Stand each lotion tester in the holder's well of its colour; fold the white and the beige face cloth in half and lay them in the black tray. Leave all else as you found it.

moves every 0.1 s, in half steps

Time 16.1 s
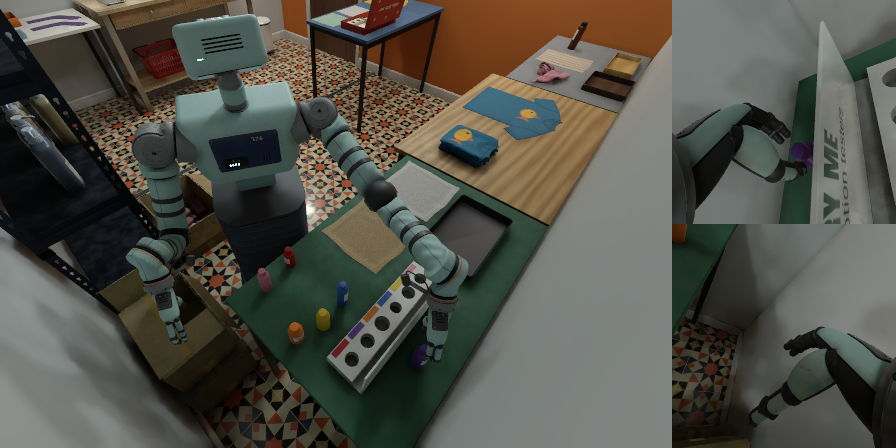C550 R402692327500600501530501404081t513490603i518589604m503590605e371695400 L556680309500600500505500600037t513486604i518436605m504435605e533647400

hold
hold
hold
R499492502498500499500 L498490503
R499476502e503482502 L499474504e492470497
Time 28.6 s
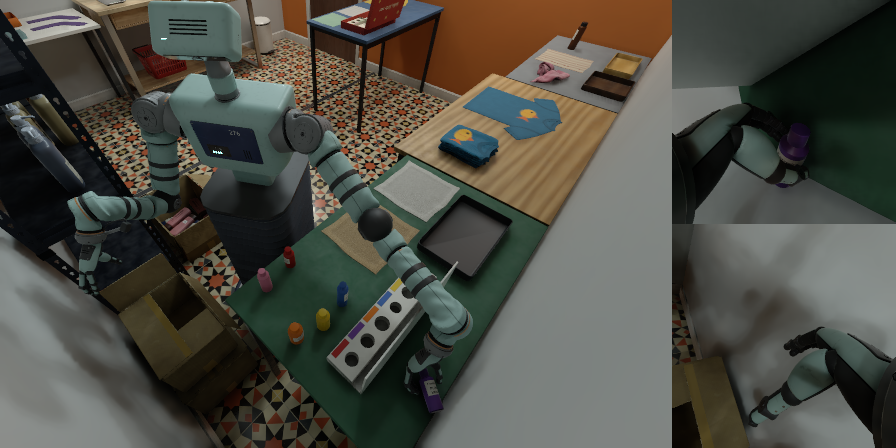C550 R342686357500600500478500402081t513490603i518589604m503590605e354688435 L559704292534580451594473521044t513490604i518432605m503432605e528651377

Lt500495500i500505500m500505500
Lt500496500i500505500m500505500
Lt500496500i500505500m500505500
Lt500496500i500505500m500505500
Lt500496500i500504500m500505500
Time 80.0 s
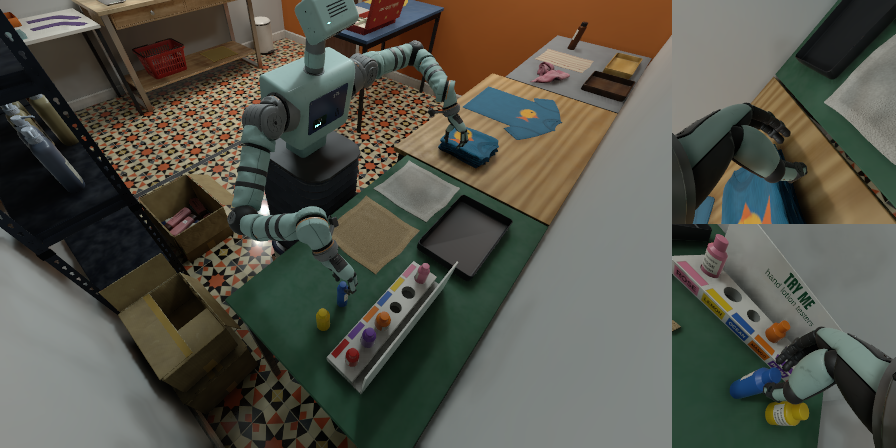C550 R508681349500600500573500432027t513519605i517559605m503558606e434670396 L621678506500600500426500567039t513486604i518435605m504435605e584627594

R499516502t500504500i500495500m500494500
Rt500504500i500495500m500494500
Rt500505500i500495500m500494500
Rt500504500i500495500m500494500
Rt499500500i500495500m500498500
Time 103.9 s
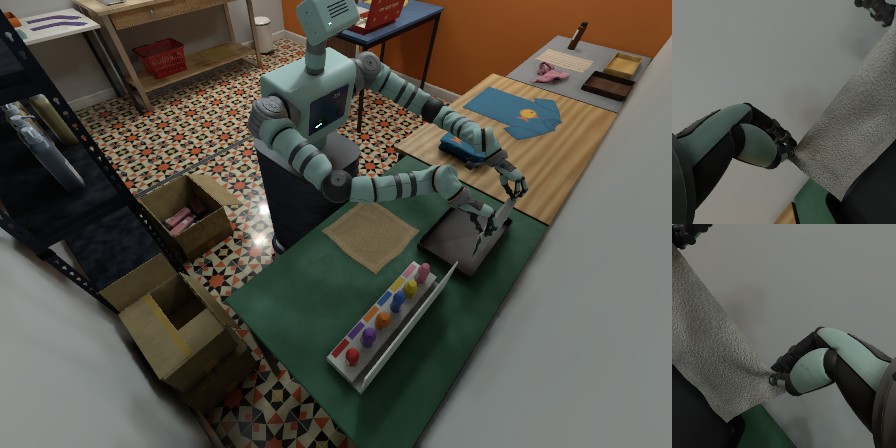C550 R611668383532589469576456452001t512532604i517544606m504546604e503641403 L645668419532589469448544573000t510461602i518455605m502452604e596651521

R518536461 L521534464
R503548485 L505548486
R490554503 L492554504
R480550515500500500500 L483550517
R473544525500500503500 L473542525502500501500
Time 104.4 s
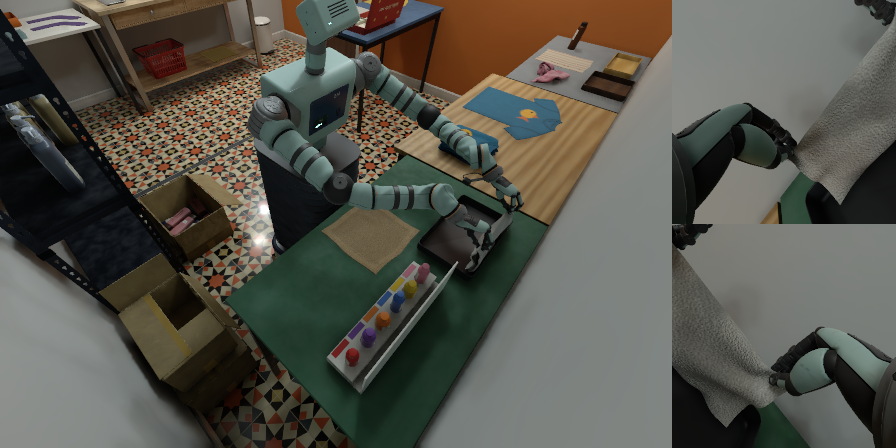C550 R610681381534589469575455453001t512532604i517544606m504547604e504646406 L644681417534589469449545573000t510461602i518455605m502452604e592655517

R467540528502500504500 L467538528502500504500
R463536530505500503500 L465534532504500505500
R463534530507500505500e479524492 L467534533505500503500
R465534532505500506500e479520495 L467534533505500503500
R465534532505500506500e480524498 L465532532505500506500
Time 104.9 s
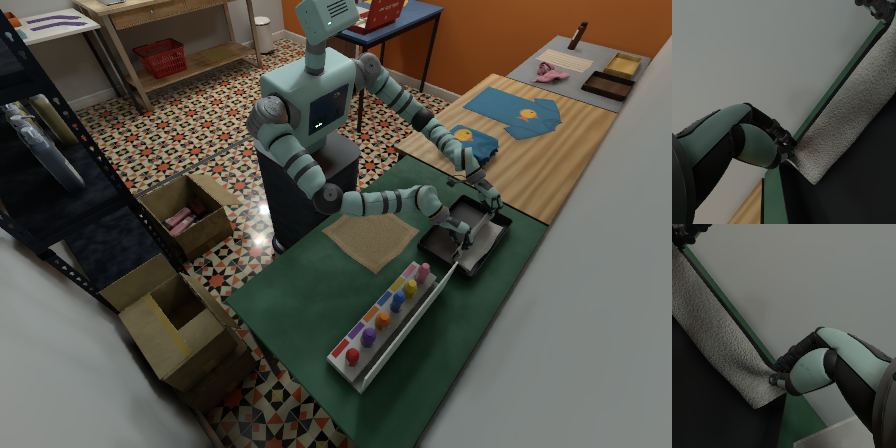C550 R601692390529591472577460451001t512532604i517544606m504546604e496654404 L635692426530591472447540574000t510461602i518455605m502452604e590664526

R465534532504500505500e480526500 L465532532505500506500
R465534532504500505500e480526500 L466534530505500506500
R465534532505500506500 L468534531504500505500
R466532530 L468532531505500503500
R473526525503500502500 L471524526
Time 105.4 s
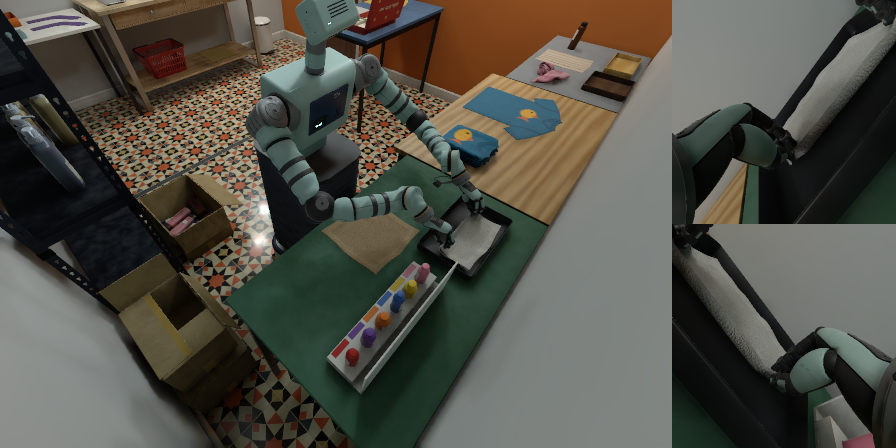C550 R592702398526594476579465449001t512532604i517544606m504546604e490662404 L626702434526594476445535576000t510461602i518454605m502452604e587671535

R477518518503500502500 L479518519502500501500
R486508510 L487510511
L495502504502500501500
hold
hold
Rt503525489i499481491m500493497 L500498500t505482491i498517492m501506498
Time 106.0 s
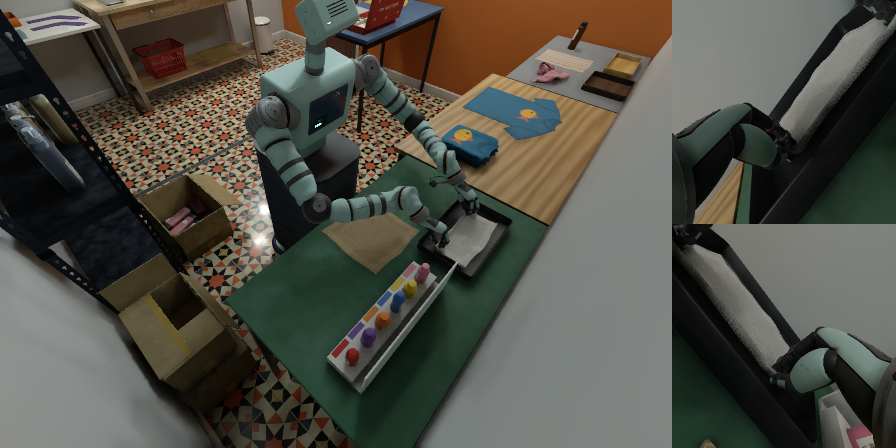C550 R590704400525594477579466449001t512531604i517544606m504546604e488664404 L624704436525594477445534576000t510461602i518454605m502452604e585672537

R498496499t502515494i500491496m500498499 L500494500t504492496i499509496m501502499
R498494499t501500499i501505500m499505501 L499494502t503507501i499497499m501496500
R498492499t500493501i500511500m499508501 L497492500t502514502i499491500m501494501
R499488502t500492500i499511499m499508500 L497488500t503516503i499491500m501494501
R499480502m500505500 L497480500t503515502i498493500m501495501
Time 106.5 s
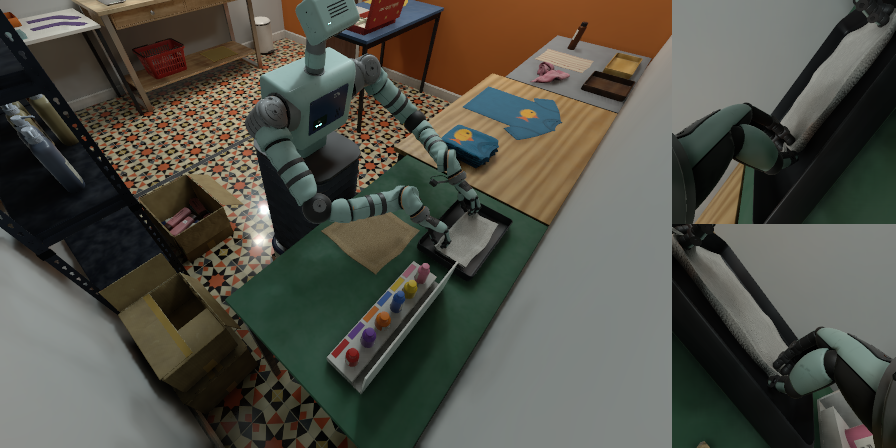C550 R590703400525594477579466449014t513526605i518553606m503553605e488664404 L625702436525594477445533576013t512472604i519447605m503446605e586672537

R496464502502500501500t500497500i500502500m500502500 L496464502502500501500t501506501i498495500
R493448503503500502500t500498500i500502500m500502500e505478486 L494448501502500504500t500502500i498495499m501497500e518474496
R486440502504500505500t500493500i500507500m500507500e500474483 L487440501504500505500t499505500i498490499m501492500
R472442502505500506500t500490500i500510500m500510500e490482480 L472442502507500505500t499509500i498485499m501488500
R444462499507500507500e465496473 L444462499507500505500i498487499m502490500
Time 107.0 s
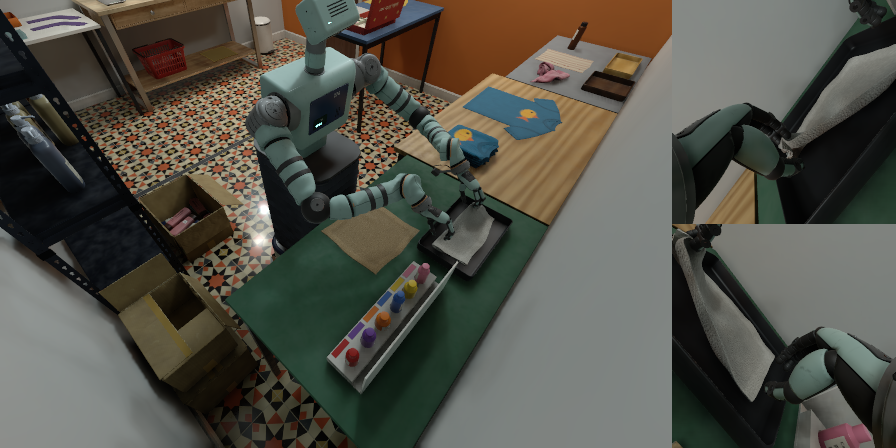C550 R587690401522595479580471448031t512518604i517562605m503561605e487660400 L621690437522595480444529577035t513482605i518435605m503435605e590667536

R416486497507500507500e439508469 L416484497507500507500i498491499m502494500
R399500494509502509500e424512468 L399498494509500509500
R391506494510502510500e418508471 L394504493510502510500i499498500m502501500
R391510494511500513500 L394508493511502513500i499500501m502503501
R391510494511500513500 L394506493511500513500i498502501m502505500
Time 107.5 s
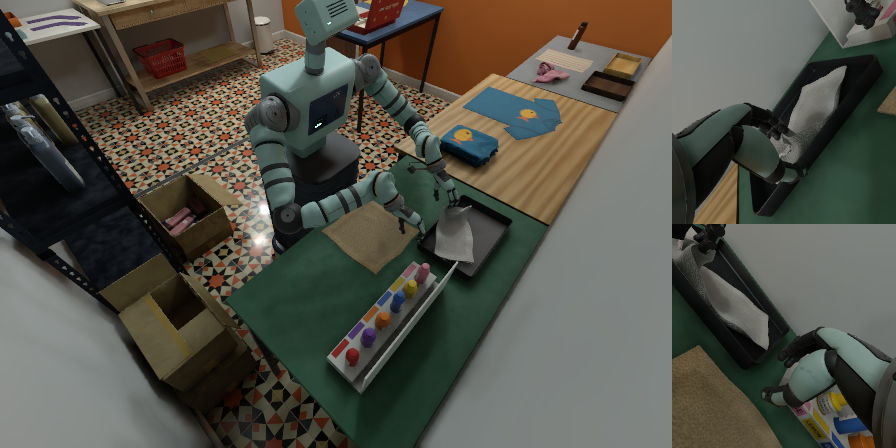C550 R561690399514598487582482446039t512513604i517565605m503565605e466662392 L595690435513598487442518580046t512487605i518429604m503428605e583673530

R392510496511502513500 L394508493512500511500i498502501m502506500
R393508495511502513500 L394508493512500511500i498502501m502506500
R391510494511500513500 L393508495510500510500i498502500m502506500
R393510495510500510500 L395508496509502509500i498502500m502506499e450522459
R404508497509502509500 L405506496507502507500e454518465
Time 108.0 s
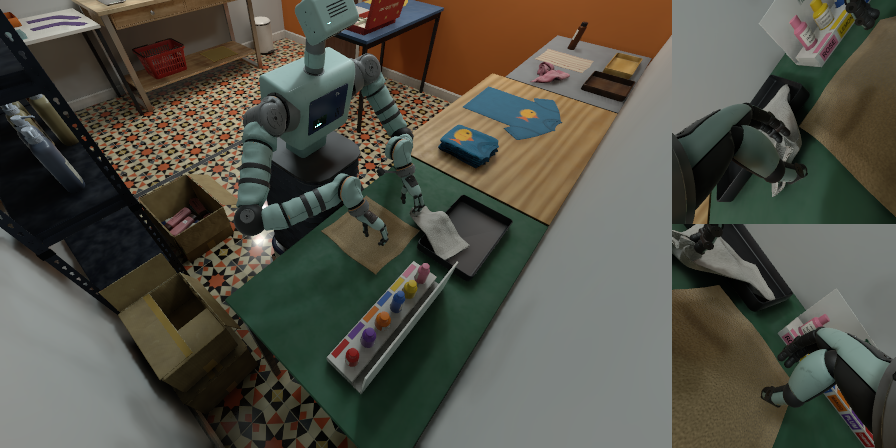C550 R531693397504600496583495445039t512513604i517565605m503565605e439657387 L565693433504600497441505581041t512488605i518434605m503433606e570681518

R418506498507502507500 L421504497505500506500m502505499e466508468
R442504498505500506500 L444502499504500505500e485498477
R466502500 L468500499e498494486
R484500501 L487500501e502496494
R496498502 Le502498497
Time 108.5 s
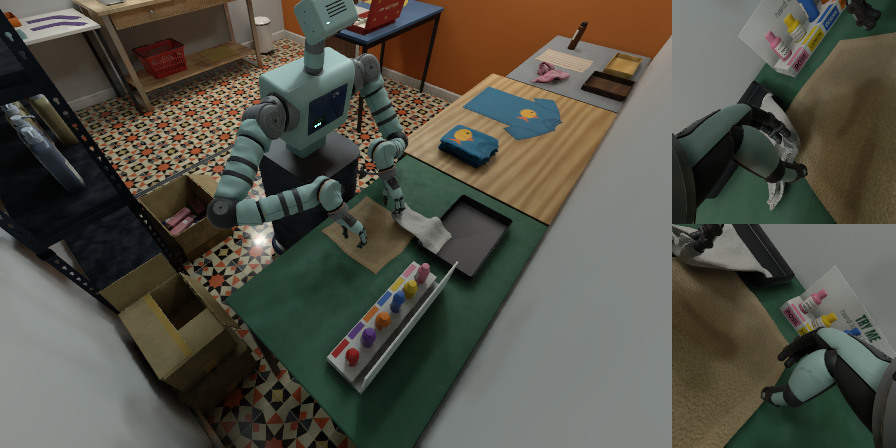C550 R517694397500600500583500444039t512513604i517565605m503566605e426651388 L552694432500600500441500581040t512488605i518435605m503435606e566682513

hold
Lm502503498
Li499498500
hold
L501498506
R502498504 Li498497500
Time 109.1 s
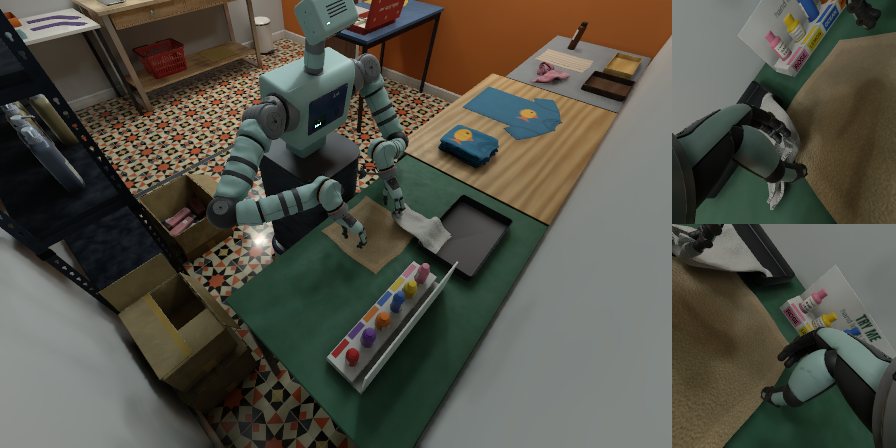C550 R517694397500600500583500444039t512513604i517565605m503566605e426651388 L552694432500600500442500581040t512487605i518435605m504434605e566682513

hold
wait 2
Li498497500
R500500503 L499502504
R500508503 L499508504
R498520503 L498520503
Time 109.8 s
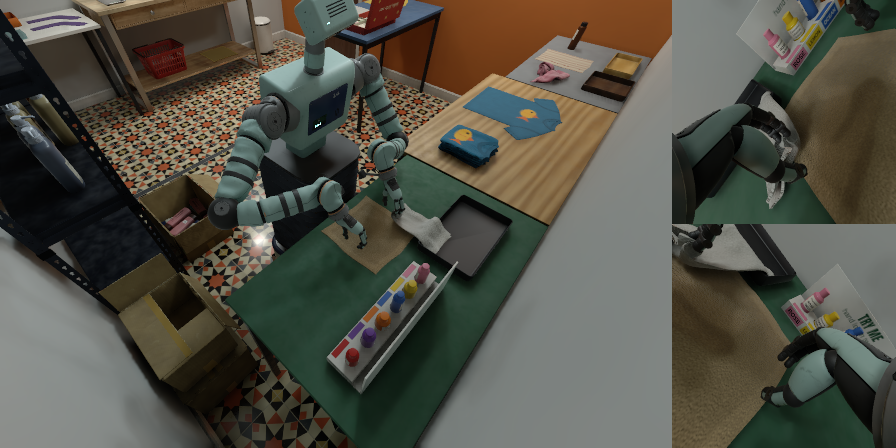C550 R517696397500600500583500444039t512513604i517565605m503566605e426652388 L552696433500600500442500581040t512487605i518435605m504434605e566682514

R498534503 L498534503i498497500
R498538503 L498540503
R498532503 L499534502m501504499
R498522503 L500524503
R499516504 L499520504502500501500
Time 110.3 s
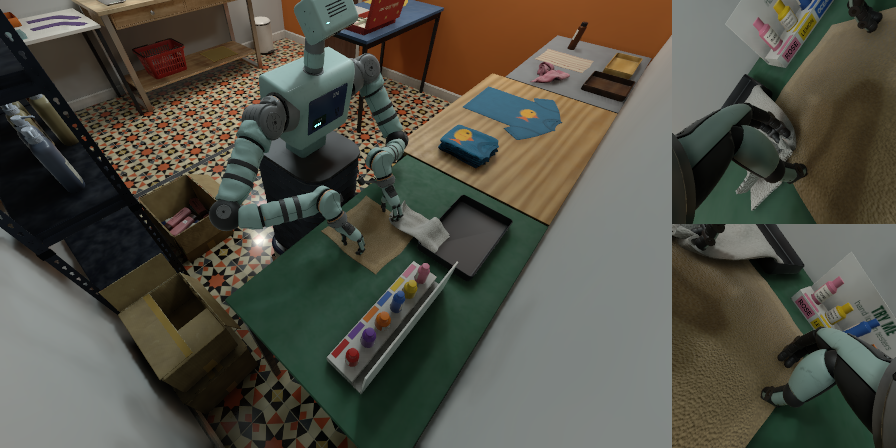C550 R517705397500600500583500444039t512513604i517565605m503566605e425657391 L552704433501600499441501581040t512487605i518435605m503435604e567683517

R502508501 L499518504i498496500m502503501
Lm501500503
hold
Rt501503500i500497500m500498500 Lt500497500i500501501m500498503
Rt500505500i500495500m500496500 Lt500495500i500504501m500497503
L499512502t500495500i501505500m500496502
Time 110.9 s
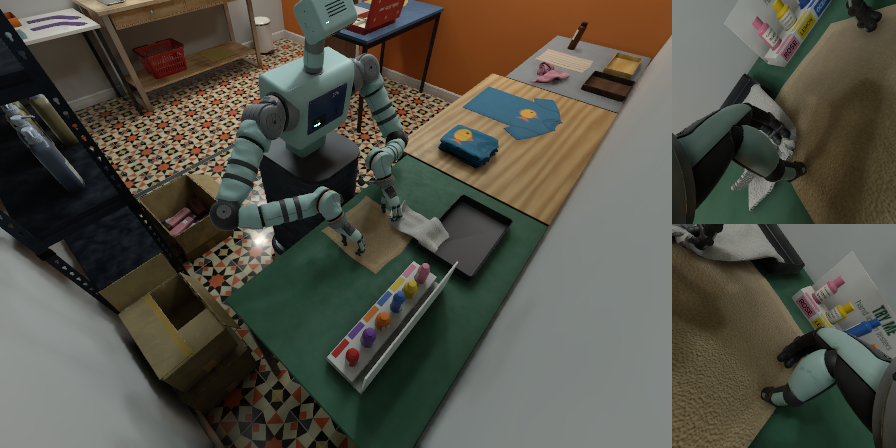C550 R517706397500600500583500444039t512513604i517564605m503565605e425658391 L551705433501600499442502581035t512484605i517435606m504438603e567683517

Ri500495500m500496500 Lt500495500i500506500
Rt500501500i500495500m500495500 Lt500495500i500507500
R499504502i500494500 Lt500495500i500501500
Rm501495500 Lt500495500
Ri500498500m501500500 Lt500495500
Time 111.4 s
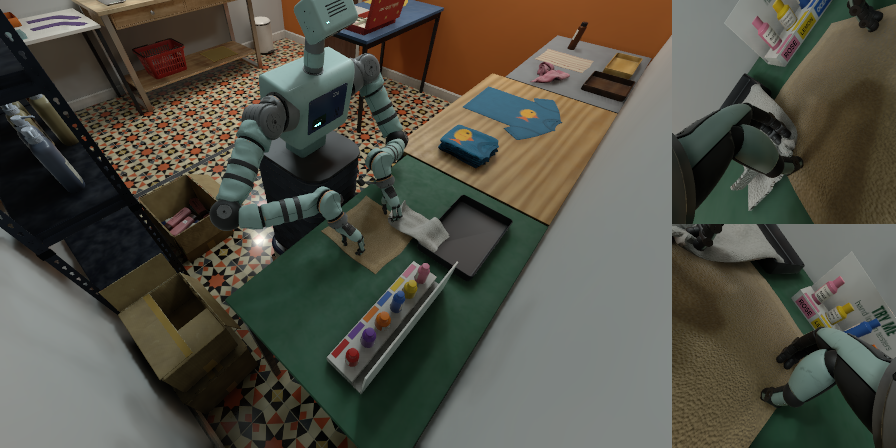C550 R517706397500600500583499444038t512512605i517562606m503563605e425658391 L551705433501600499441502581028t512478605i518435606m504438603e567683517

Rt501512498i500491498m500496499 Lt500496500
Rt502522495i500485496m500493498 Lt500496500
Rt503529492i500480494m500490497 Lt500496500
Rt502523493i499483495m501490498 Lt500496500
Rt501515495i499487496m500492498 Lt500496500
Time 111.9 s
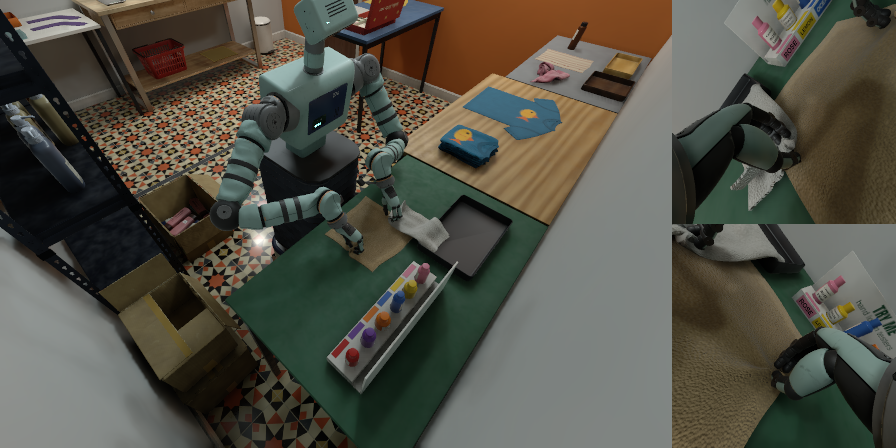C550 R517706397500600500583500444006t514534600i517550603m504555603e425658391 L551705433501600499441502581022t513471605i518435606m504438602e567683517

Rt501511496i499487496m500493499 Lt500496500
Rt501512495i500486495m500493498 Lt500495500
Rt501513495i500485495m500493499 Lt500495500
Rt501514495i499484495m500493499 Lt500495500
Rt501514494i499484494 Lt500494500
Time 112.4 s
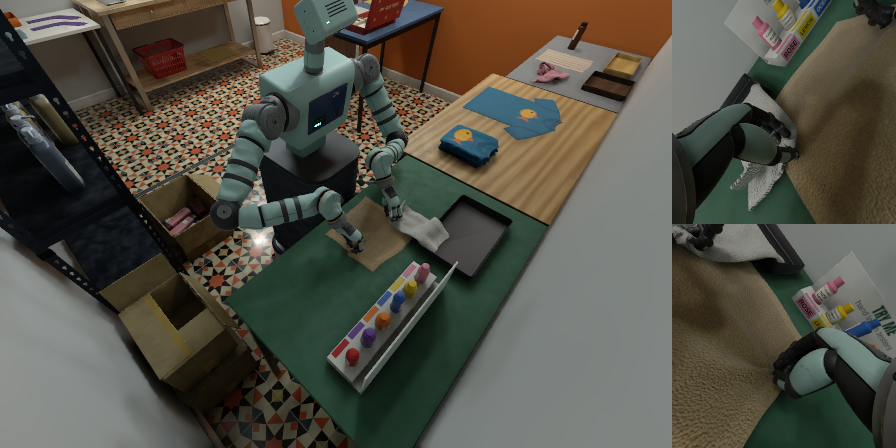C550 R517706397501600500583499444002t513535601i517549605m503550604e425658391 L551705433501600499441502581017t513466605i518435606m504438603e566683517

Rt502515493i499483493m501493498 Lt499493499
Rt502516493i499482493m501492498 Lt500492497i500505499m500499502
Lt501482493i500513498m500504502
Ri499482492m500492497 Lt502475488i500519496m500507501
R498502503t502518492i498482492m500492497 L499508504t502476488i499520495m500508500
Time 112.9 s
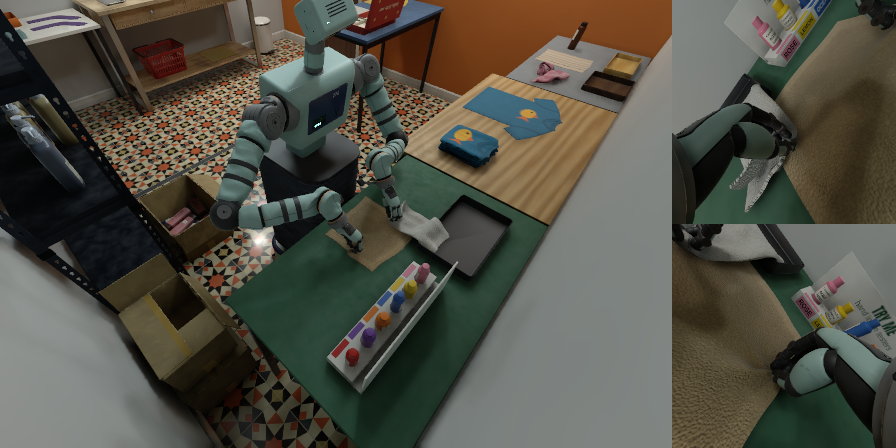C550 R517706397500600500583500444000t514536601i521545605m503547604e425658391 L552705433501600499441502581003t513455603i518440605m504439603e567683517

R498494503 L499500504t503478488i499519495
R499480502m501493497e504484491 L499490504e503496495
R500464500t503518492i497483492 L499472504m500508499e503494490
R500452503i498482492 L499456502t503479488m500508499
R499456504t503518491m500493497 L499458502t503478488m500508498
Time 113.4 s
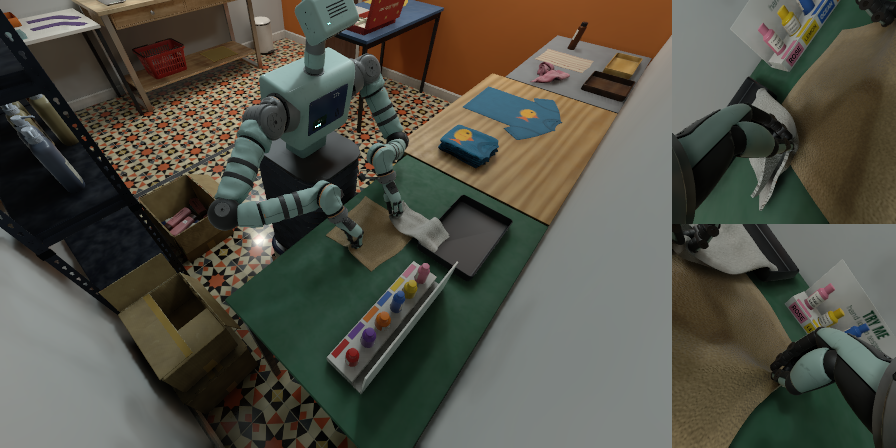C550 R517699397500600500583500444000t513537602i519546605m504546604e426653389 L551699433500600500442500581001t513455603i518441605m503441604e566683515

R498468503t502519491m500492497 L499468504
R500482503i497481491 L498482503i499517495
Rm501492496
Rt503520490i497481491
Ri497480491
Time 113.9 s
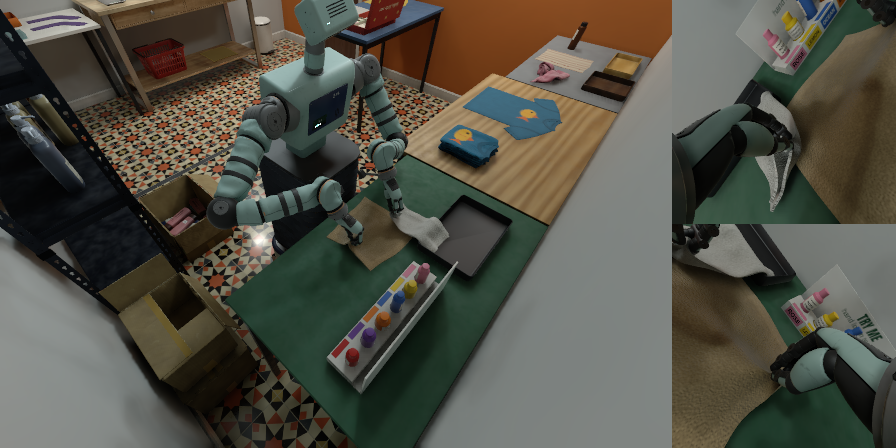C550 R517695397500600500583500444000t513536603i519545606m503545605e426651388 L551695433500600500442500581000t513454603i517441605m503443604e565683514

Rm501491496
hold
Rt503521490
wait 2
Rt503522489i497480490
Rm500491495
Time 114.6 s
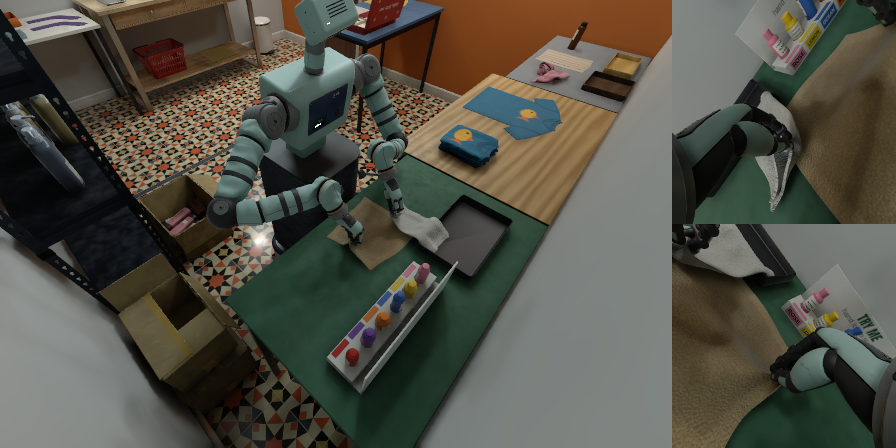C550 R517695397500600500583500444000t513536603i519544606m504545605e426651388 L551695433500600500442500581000t513454603i517441605m503443604e565683514

R495498497
R490500490
R481502482
R474502474
R468502469 L496498509502500501500
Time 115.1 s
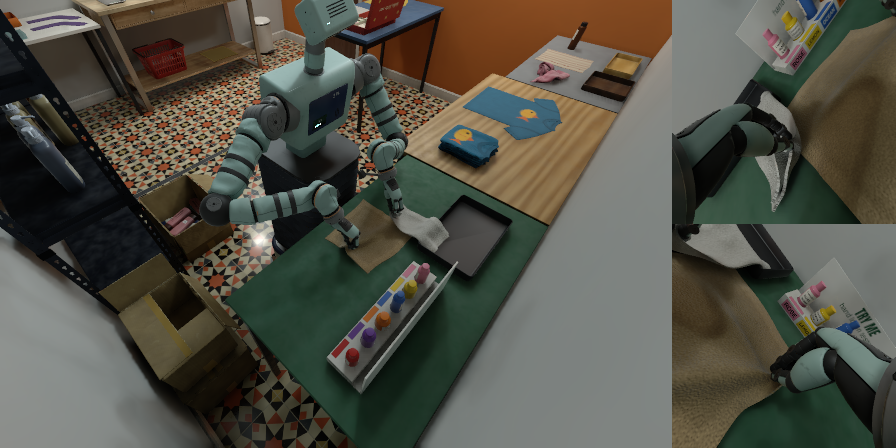C550 R513696393500600500583500444000t513537603i519544606m505545605e421648388 L551695433500600500442500581000t513454603i517441605m503443604e565683514

R466504468 L490498517503500502500
R469508471 L485500524505500503500e500504507
R473512473 L482502532508500506500e510496507
R479516478 L483502534511500508500e503500507
R487520488 L483502534511500508500m501505499e498504506
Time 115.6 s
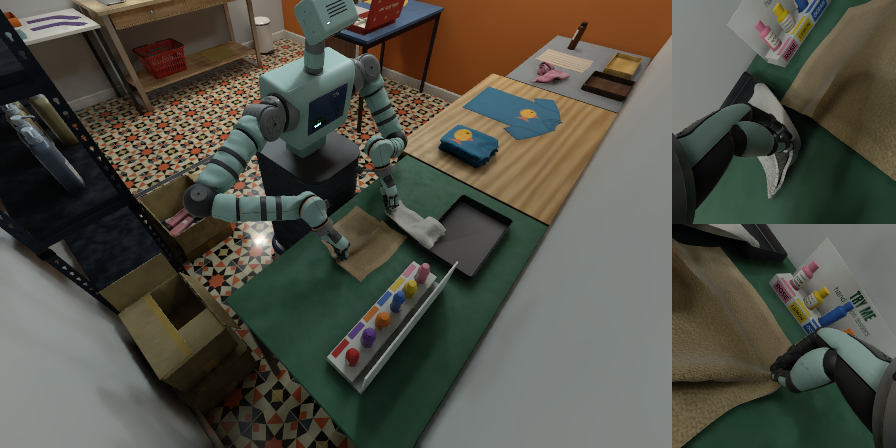C550 R506699385500600500583500444000t513537603i519544606m505545605e413642390 L548696439496600506442493581000t513454603i517441605m503443604e565683516

R493520495 L483504534513500509500e507500507
R497516500 L484506536513500509500e507500507
R499508502 L487508535513500509500
R499502502 L489508536513500509500
R499496502t502516492i498485493m499495497 L489508536511500508500e502504514
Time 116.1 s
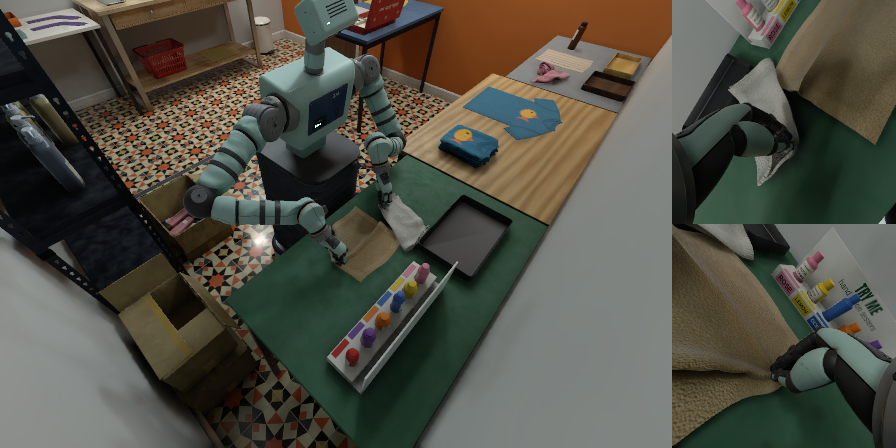C550 R505704383500600500583500444000t513537603i519544606m505545605e412644391 L543699449487597518443478579000t513454603i517441605m503444604e565685519

Rt500498499i499502499m499507500 L490510537511500508500i500518494e524490515
R500494503t500481501i500517499m499516500 L493508534510500507500e530486514
R500492503t500476502i501518500m500520501 L495506528507500505500e525488510
R500492503t499477501i500519498m500518500 L497504518503500502500e515492506
R500492503t500489500i500514498m501513499
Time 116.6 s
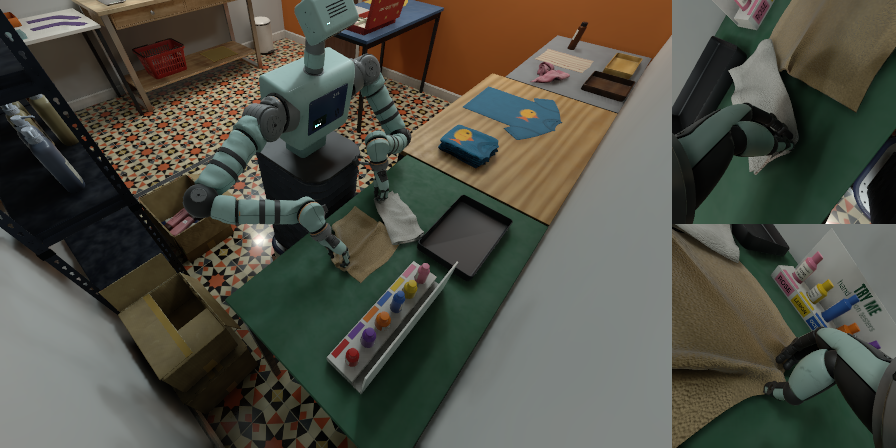C550 R504703383500600500583500444029t513519604i518561606m503562605e412643391 L541701457482595525444470577000t514454603i519441605m503445604e570683523

R499490502t500497500i500505499m500504499
R500490503i500499501m500498501
R504480505i500496501
R510464507
R514452508m500499500
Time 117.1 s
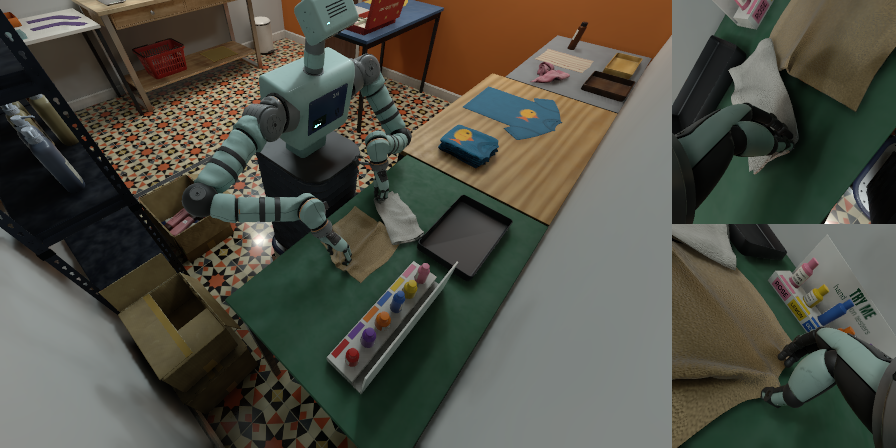C550 R506699384500600500583500444040t513513604i518566605m503566606e413641390 L541701457482595525444469577000t514454603i519442605m503445604e571683523

R516444509
R513450509
R508464506
R504480505
hold
